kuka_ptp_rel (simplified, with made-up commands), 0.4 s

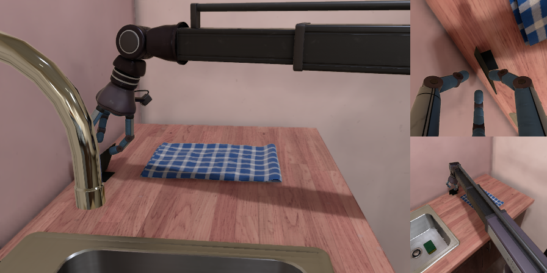R joints 63 208 208 6 -67 -135, 506 -835 84, 27 -30 -91, 35 91 -20, 41, tips 0 -28 146, 25 15 147, -24 14 147. Torso joints 739. Camera 896 -37 369, -63 -71 -30, -75 66 -1

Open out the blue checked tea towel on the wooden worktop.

PTP_REL {A1 0.01, A2 0.2, A3 0.2, A4 -0.01, A5 -0.10, A6 0.00}
GRIP(41.3)
SET_torso({t1 14.6})
